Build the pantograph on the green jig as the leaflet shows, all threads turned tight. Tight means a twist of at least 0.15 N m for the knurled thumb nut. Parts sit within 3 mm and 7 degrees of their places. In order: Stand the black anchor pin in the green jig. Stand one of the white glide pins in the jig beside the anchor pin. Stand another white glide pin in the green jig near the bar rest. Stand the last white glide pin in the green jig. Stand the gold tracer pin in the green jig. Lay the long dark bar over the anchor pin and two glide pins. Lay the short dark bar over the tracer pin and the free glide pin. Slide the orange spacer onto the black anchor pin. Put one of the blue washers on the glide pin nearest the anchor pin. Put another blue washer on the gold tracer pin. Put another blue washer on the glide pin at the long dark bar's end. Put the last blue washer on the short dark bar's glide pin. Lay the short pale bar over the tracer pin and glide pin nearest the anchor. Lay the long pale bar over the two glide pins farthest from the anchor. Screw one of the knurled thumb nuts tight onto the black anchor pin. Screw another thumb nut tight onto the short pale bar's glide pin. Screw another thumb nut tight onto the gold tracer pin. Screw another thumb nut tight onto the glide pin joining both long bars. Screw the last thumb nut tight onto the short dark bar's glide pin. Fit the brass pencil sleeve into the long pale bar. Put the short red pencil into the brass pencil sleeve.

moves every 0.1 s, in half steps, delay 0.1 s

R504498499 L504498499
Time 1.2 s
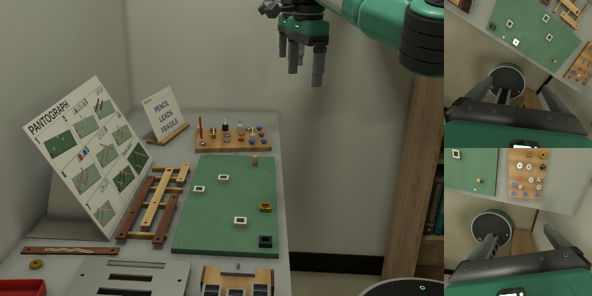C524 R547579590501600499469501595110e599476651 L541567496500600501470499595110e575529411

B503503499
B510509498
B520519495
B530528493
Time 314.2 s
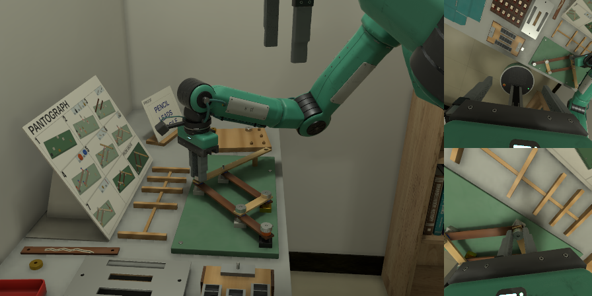C524 R481633501500600501436499577022e557607548 L520536415500600501477499597110e554519337

R503498501500498500510
R503498501500468500508
R503496501499430498500
R502496499499408498500
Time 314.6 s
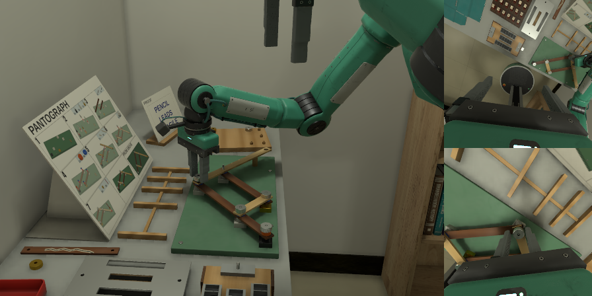C524 R481633501500600501430499571032e556606549 L520536415500600501477499597110e554519337

R502498499499402498500
R502498499499400498500
R501496502499402498500
R503498501499402498500
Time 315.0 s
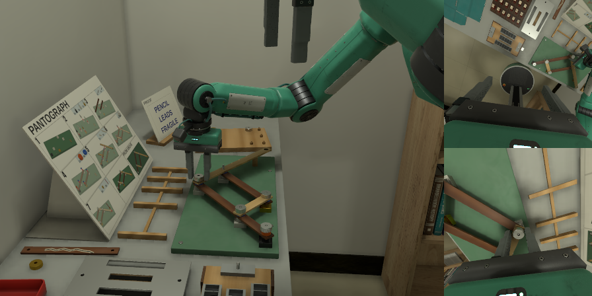C524 R481632501500600501400500501030e550597561 L520536415500600501477499597110e554519337

R502498499498402501500
R502498499498402501500
R502496499499402498500
R502496499499402498500
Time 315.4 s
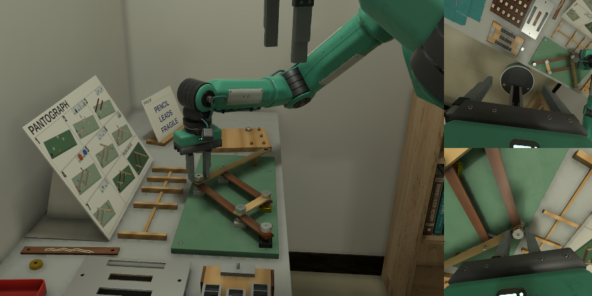C524 R481633501500600500424500435030e546589567 L520536415500600501477499597110e554519337

R502498499500404500500
R502498499500402500500
R502496499499402498500
R502498499499402498500
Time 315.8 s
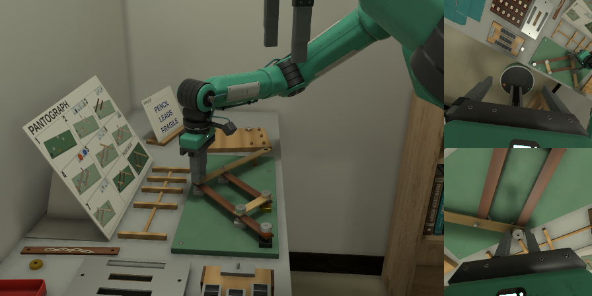C524 R481633501500600501475500403030e544584570 L520536415500600501477499597110e554519337

R502498499500402500500
R502498499500402500500
R503496501499402498500
R502496499499402498500
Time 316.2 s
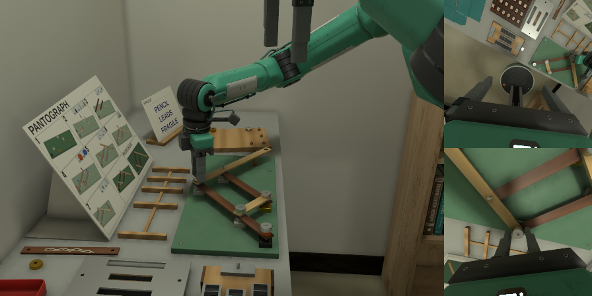C524 R481633501500600501545501410030e541578573 L520536415500600501477499597110e554519337

R502498499500402500500
R502498499500400500500
R504498499499402498500
R502496499499402498500
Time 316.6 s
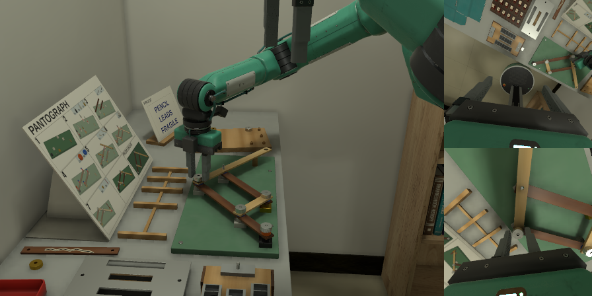C524 R481633501500600501592501462030e538573575 L520536415500600501477499597110e554519337

R502496499500402500500
R502498499500402500500
R504498499499402498500
R502498499499402498500
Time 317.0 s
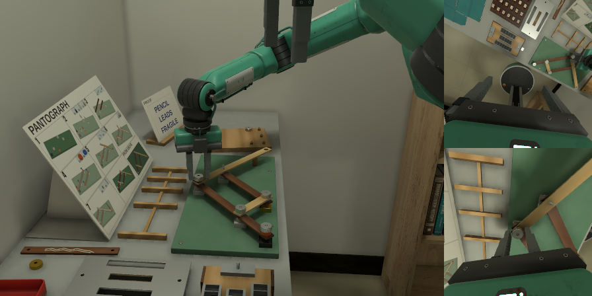C524 R481633501500600500592500540030e536568577 L520536415500600501477499597110e554519337

R502496499500402500500
R502498499500402500500
R502498499500402500500
R502498499500402500500
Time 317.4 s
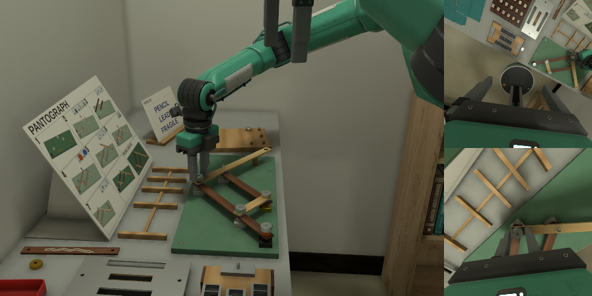C524 R481633501500600500544500590030e534564578 L520536415500600501477499597110e554519337

R502496499502402499500
R504498499501404497500
R501498497499432498500
R502498499500472500500
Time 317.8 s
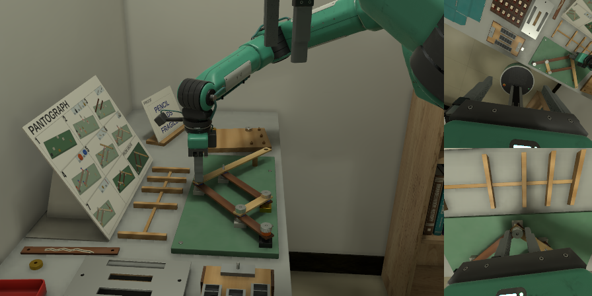C524 R481633501500600501483499599030e533562578 L520536415500600501477499597110e554519337

hold
hold
R502496499500502500486
R502496499500532500500
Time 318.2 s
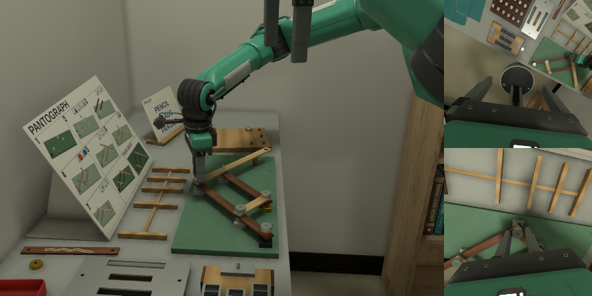C524 R481633501500600500471500596030e532561578 L520536415500600501477499597110e554519337

R502498499501570502500
R502498499501594502500
R502498499501598502493
R502498499501598502500
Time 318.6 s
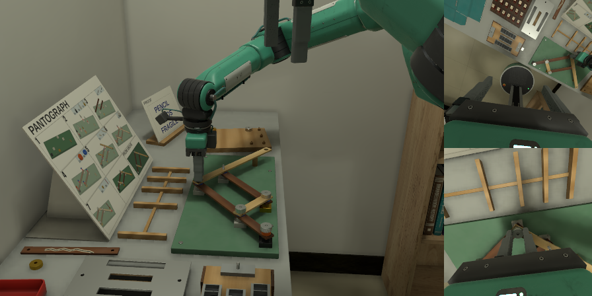C524 R481632501500600501512499599023e533563578 L520536415500600501477499597110e554519337

R502498499501600502500
R502498499499598503500
R502498499499598503500
R502498499500598500500
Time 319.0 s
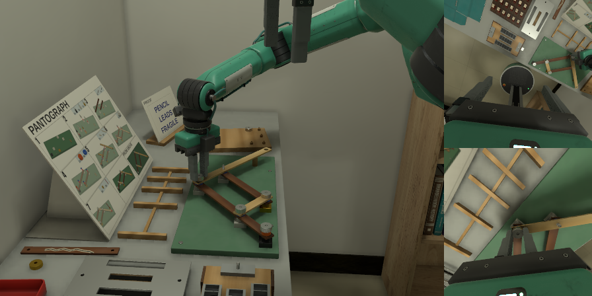C524 R481633501500600501574500567022e535566577 L520536415500600501477499597110e554519337

R502498499500598500500
R502498499501600502500
R503498501501598502500
R503498501501598502500
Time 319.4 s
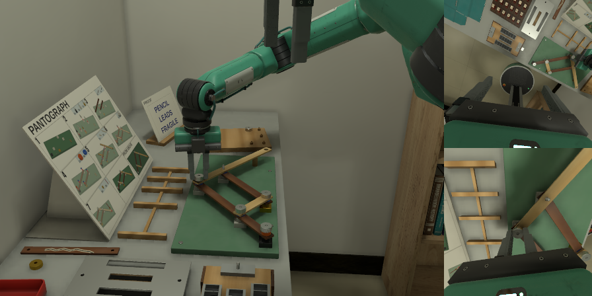C524 R481633501500600500600500503022e536570576 L520536415500600501477499597110e554519337

R502498499501600502500
R502498499501600502500
R502498499501598502500
R502498499501598502500
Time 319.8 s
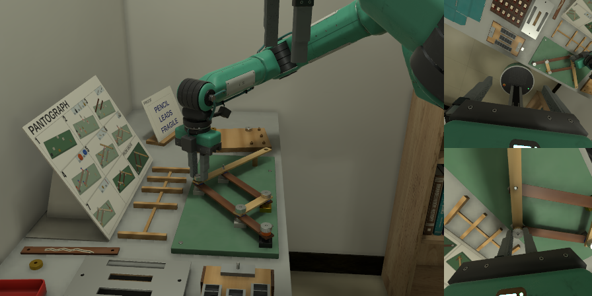C524 R481632501500600500577500436022e538574575 L520536415500600501477499597110e554519337

R502498499501598502500
R502498499501598502504
R503498501501598502500
R503498501501598502500
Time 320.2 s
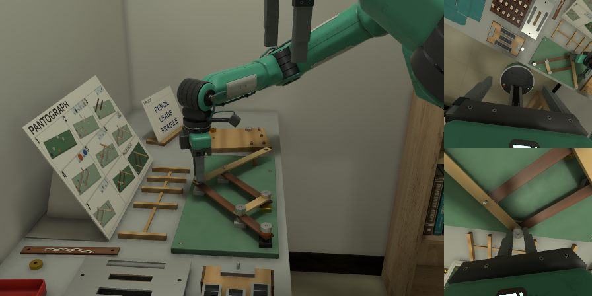C524 R481632501500600500508500400022e541580573 L520536415500600501477499597110e554519337

R502498499500598500500
R502498499502596499500
R502498499503598501500
R502498499503598501500
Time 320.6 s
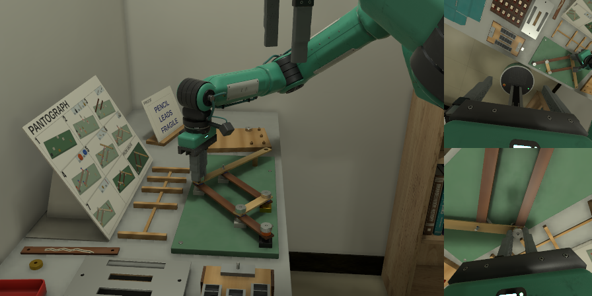C524 R481632501500600500441500419022e544585570 L520536415500600501477499597110e554519337

R504498501501600502500
R504498501501600502500
R504498499500598500500
R504498499500596500500
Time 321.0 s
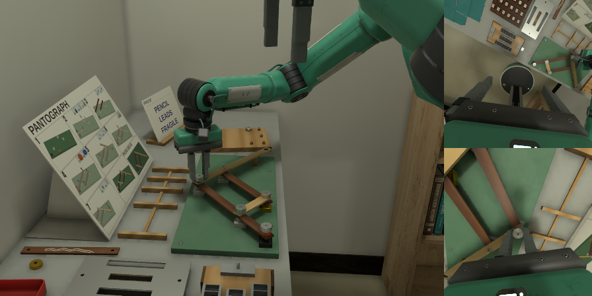C524 R481632501499600500405499470022e547589568 L520536415500600501477499597110e554519337

R504498499500598500500
R504498499500598500500
R504498499500598500500
R501498496501594502500
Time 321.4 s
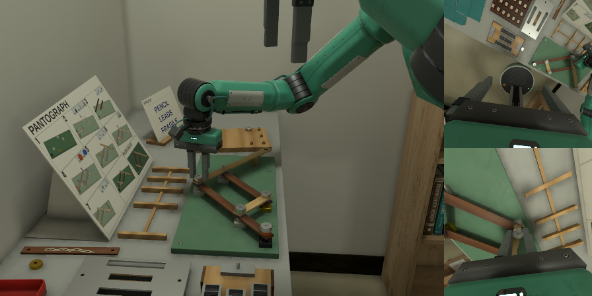C524 R481632501500600500408500539022e550596562 L520536415500600501477499597110e554519337

R503498497500566500500
R506500498502530499500
hold
hold
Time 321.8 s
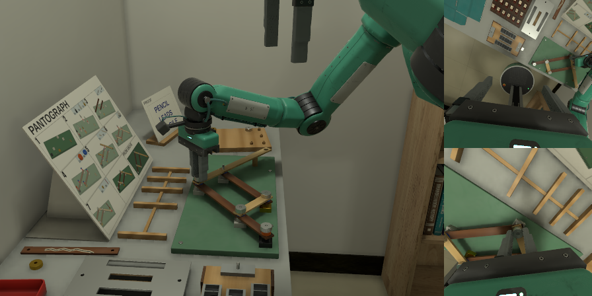C524 R481632501500600501437499577022e557607548 L520536415500600501477499597110e554519337

R503498501498496501510
R502498499500466500508
R502498499499430498500
R500496500499410498500
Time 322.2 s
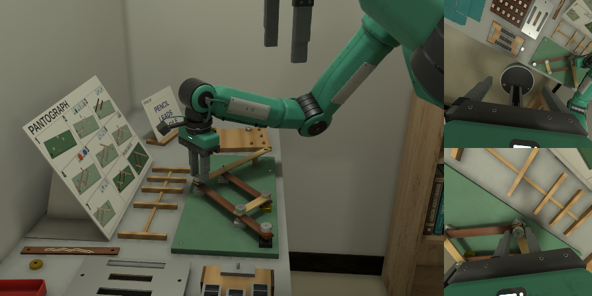C524 R481633501500600501430499571032e557606549 L520536415500600501477499597110e554519337

R501496502499404498500
R501498502500404500500
R502498499500404500500
R502498499499404498500
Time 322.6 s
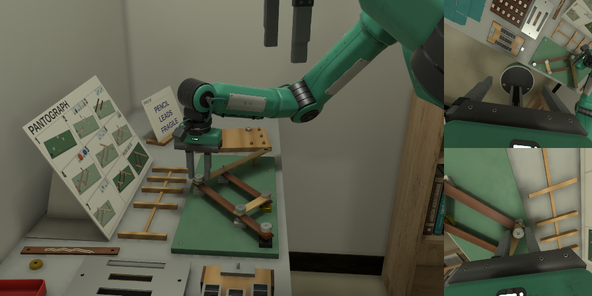C524 R481633501500600501401500512030e552599559 L520536415500600501477499597110e554519337

R502496499499404498500
R502498499499404498500
R502496499497404499500
R500496500497404499500
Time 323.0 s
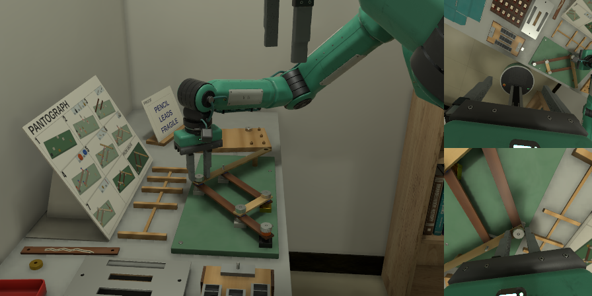C524 R481633501500600501421501439030e547590567 L520536415500600501477499597110e554519337

R503498501500404500500
R502498499500406500500
R502498499499404498500
R502496499499404498500
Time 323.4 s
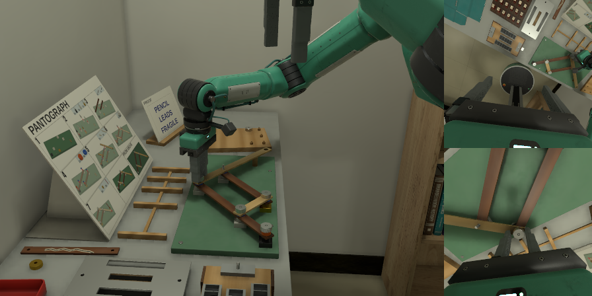C524 R481633501500600501470501404030e544585570 L520536415500600501477499597110e554519337

R502498499500404500500
R502498499500404500500
R500496500500404500500
R502496499499406498500
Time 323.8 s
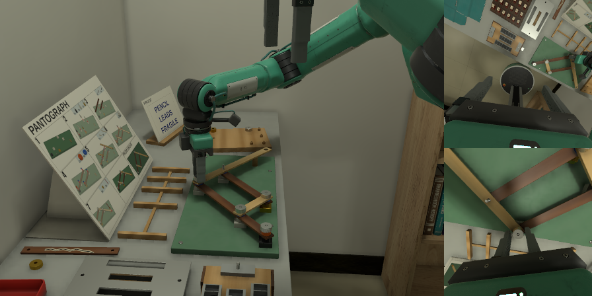C524 R481633501500600501547501412030e540578574 L520536415500600501477499597110e554519337

R502496499499404498500
R502498499499404498500
R502498499500404500500
R502498499500404500500
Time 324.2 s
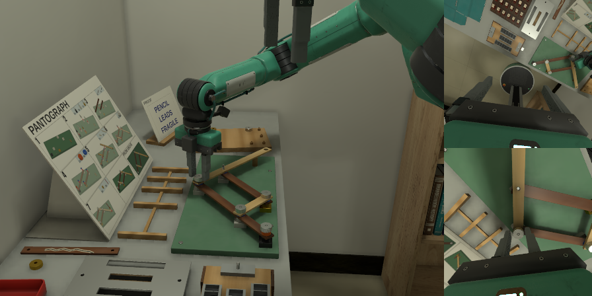C524 R481633501500600501593500462030e538573576 L520536415500600501477499597110e554519337

R502498499499404498500
R502496499499406498500
R502496499499404498500
R502498499500404500500
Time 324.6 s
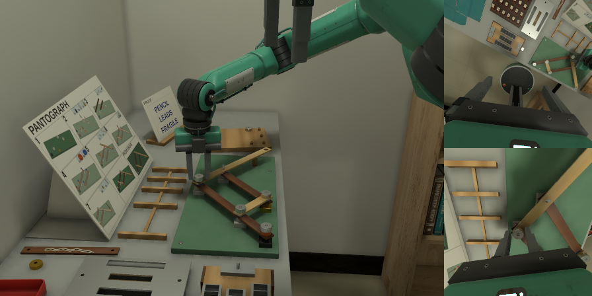C524 R481632501500600500595500530030e536568577 L520536415500600501477499597110e554519337

R502498499500404500500
R504498499500404500500
R502496499499404498500
R502498499499404498500
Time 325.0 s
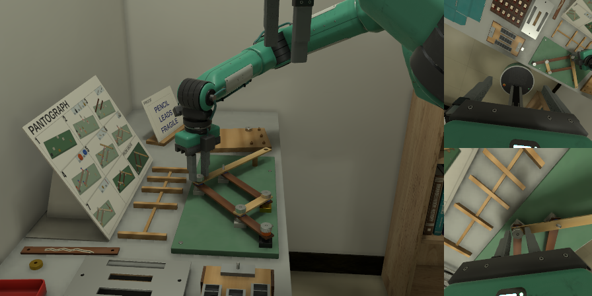C524 R481633501500600500561500579030e535566577 L520536415500600501477499597110e554519337

R501498497500404500500
R501498497500404500500
R502496499500416500500
R502496499500450500500
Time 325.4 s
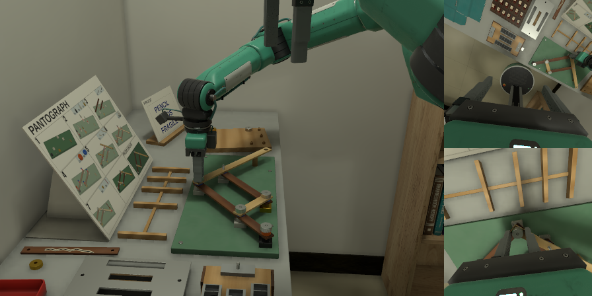C524 R481633501500600500488500599030e533562578 L520536415500600501477499597110e554519337

hold
hold
R502498499502502499486
R504498499500528500500
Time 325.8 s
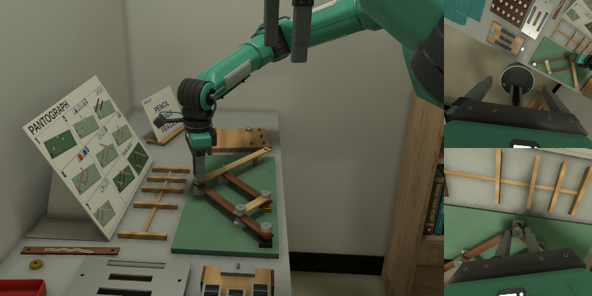C524 R481632501500600500474500596030e533561578 L520536415500600501477499597110e554519337

R504498499500566500500
R502500499501588502500
R502500499501596502500
R502498499501598502493
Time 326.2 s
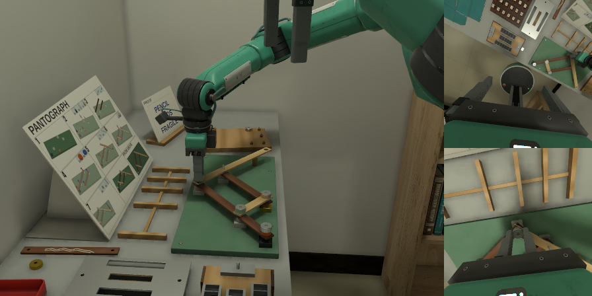C524 R481632501500600500512500599023e533563578 L520536415500600501477499597110e554519337

R502500499500598500500
R502500499500596500500
R502500499499596503500
R502500499501596502500
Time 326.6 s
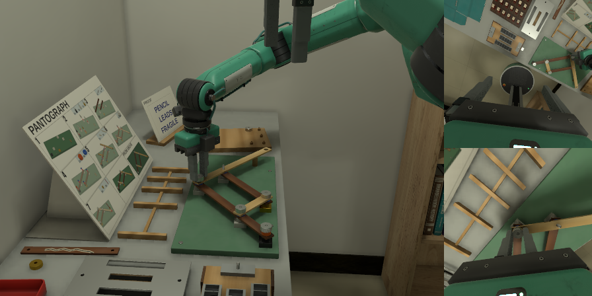C524 R481632501500600501579499562022e535567577 L520536415500600501477499597110e554519337

R504500499501596502500
R504500499501596502500
R502500499499598503500
R502500499498596501500
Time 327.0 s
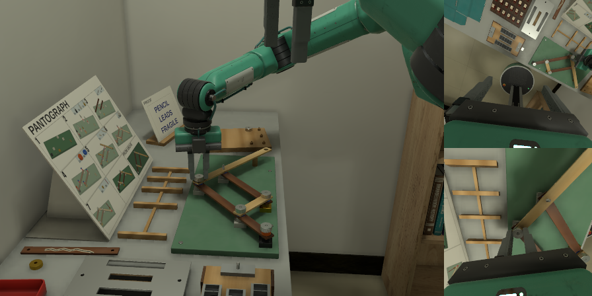C524 R481632501500600501600500506022e536570576 L520536415500600501477499597110e554519337

R502500499500596500500
R502500499501596502500
R502500499501596502500
R504500501501596502500
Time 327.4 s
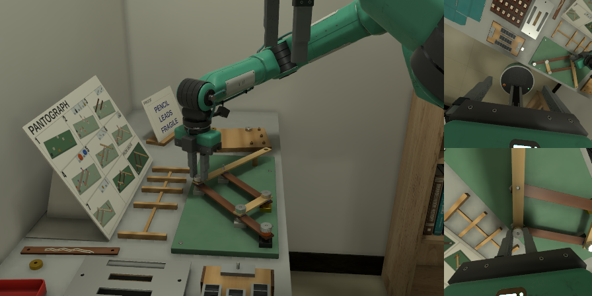C524 R481633501500600500580500440022e538574575 L520536415500600501477499597110e554519337

R504500499500596500500
R504500499500596500500
R502500499501596502500
R502500499501596502500
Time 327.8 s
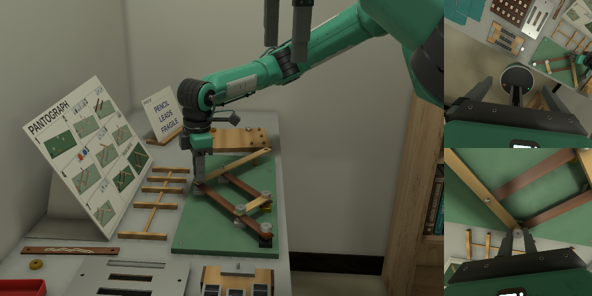C524 R481633501500600500523500403022e541578574 L520536415500600501477499597110e554519337

R502500499500594500500
R504500499500594500500
R504500499501596502500
R504500499503596501500
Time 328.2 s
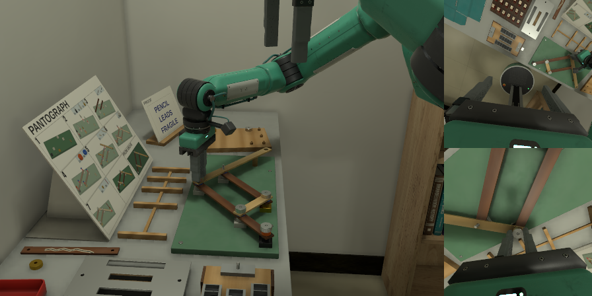C524 R481633501500600500448500415022e544584571 L520536415500600501477499597110e554519337

R504500499500598500500
R504500501500598500500
R504500499500596500500
R504500499500594500500
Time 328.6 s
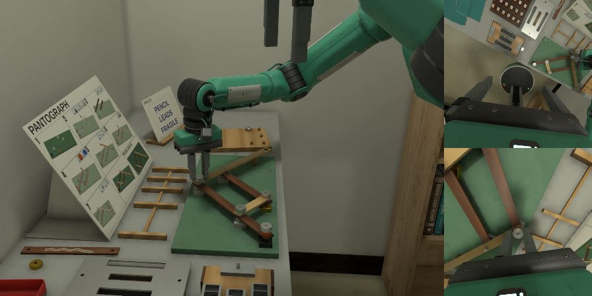C524 R481633501500600500405500469022e547590567 L520536415500600501477499597110e554519337

R504500499500596500500
R504500499500596500500
R504500499502596499500
R504500499500596500500
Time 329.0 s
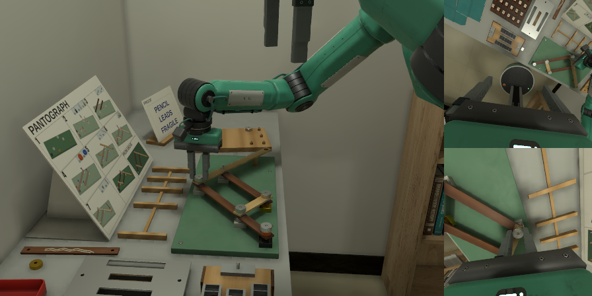C524 R481633501500600500404500528022e550595563 L520536415500600501477499597110e554519337

R503500497501586502500
R504502499500554500500
R506502498
hold
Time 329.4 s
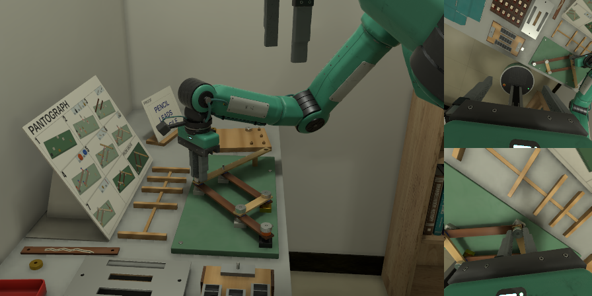C524 R481633501500600500435500576023e556606549 L520536415500600501477499597110e554519337

hold
R504500499500490500510
R504500499500458500508
R502500499499424498500
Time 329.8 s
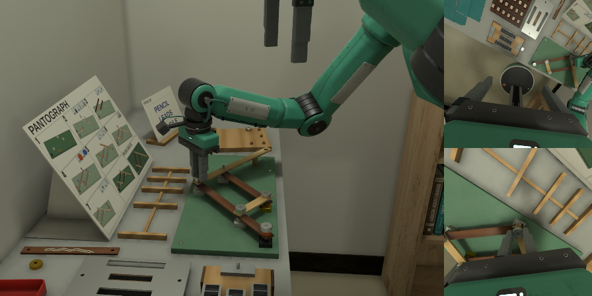C524 R481633501500600500435500576028e557607549 L520536415500600501477499597110e554519337

R500496500499406498500
R500496500500404500500
R502498499500404500500
R502496499499406498500
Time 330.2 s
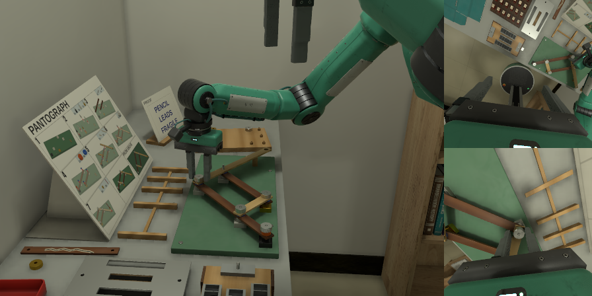C524 R481633501500600501403500525030e553600557 L520536415500600501477499597110e554519337

R502496499499406498500
R502496499499406498500
R503498501499404498500
R503498501499404498500
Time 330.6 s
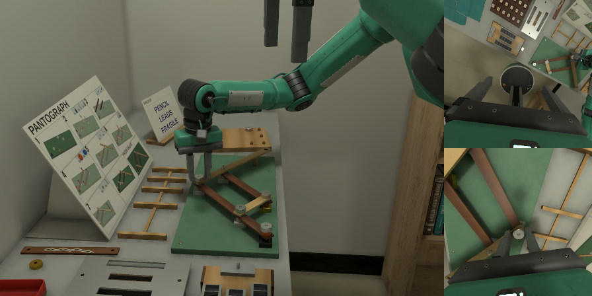C524 R481633501500600501413501450030e547591566 L520536415500600501477499597110e554519337

R502498499498404501500
R502498499498406501500
R502496499500406500500
R502496499499406498500
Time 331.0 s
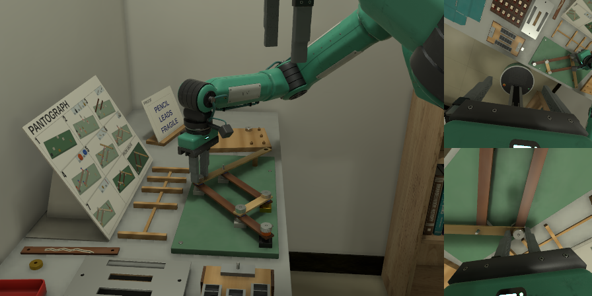C524 R481633501500600500465500406030e544584571 L520536415500600501477499597110e554519337

R502496499499404498500
R500498500500404500500
R502498499500404500500
R502496499499406498500
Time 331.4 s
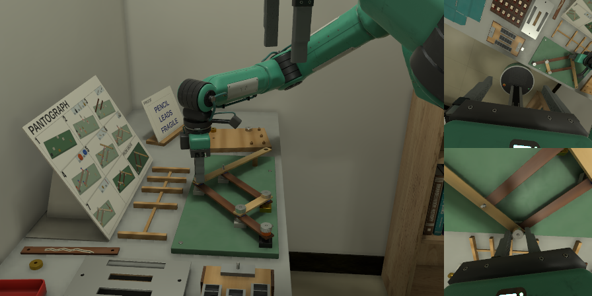C524 R481633501500600500533501406030e541579574 L520536415500600501477499597110e554519337

R501496497499406498500
R502498499500406500500
R502498499500406500500
R502498499500404500500
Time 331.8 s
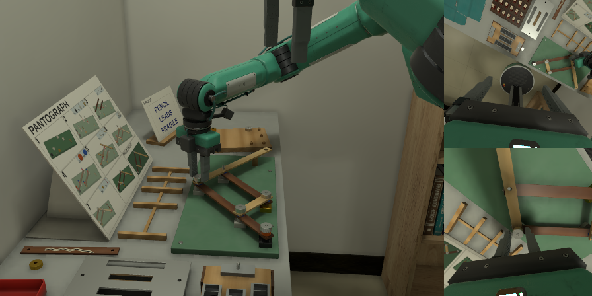C524 R481633501500600500581500441030e539575575 L520536415500600501477499597110e554519337

R502496499499404498500
R502498499499406498500
R502496499500406500500
R502498499500404500500
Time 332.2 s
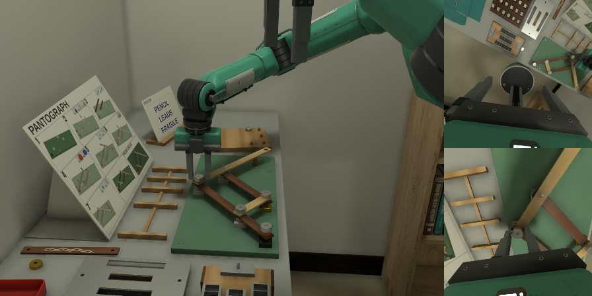C524 R481633501500600500599500514030e536569577 L520536415500600501477499597110e554519337

R502496499500404500500
R502498499499406498500
R502498499499406498500
R502498499502404499500
